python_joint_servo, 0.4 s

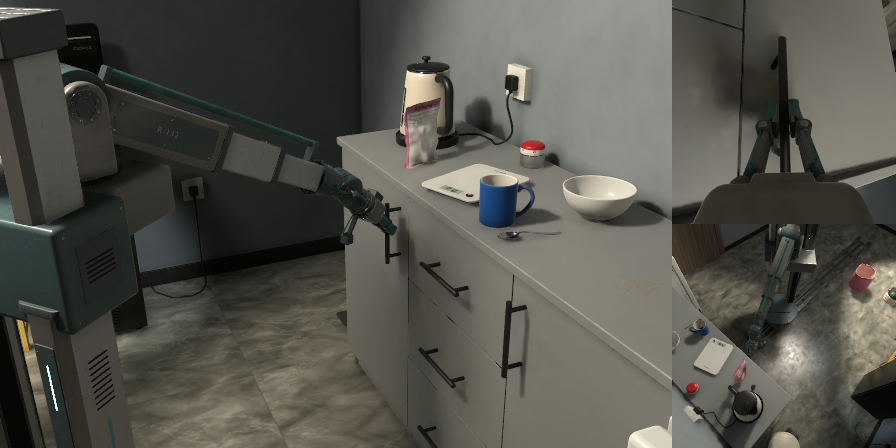R joints 21 63 130 109 10 -18 -12, 781 -274 240, 68 -21 -71, 30 96 0, 11. Torso joints 668. Base. Camera -828 -956 1004, 82 42 -39, 45 -89 -3
arm.servo_j([0.373, 1.091, 0.130, 0.109, 0.166, -0.310, -0.211])
arm.gripper.move(0.011)
torso.move(0.668)
base.move(0.000, 0.000, 0.000)

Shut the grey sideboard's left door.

arm.servo_j([0.374, 1.091, 0.130, 0.110, 0.167, -0.310, -0.213])
arm.gripper.move(0.042)
base.move(0.000, 0.000, -0.001)
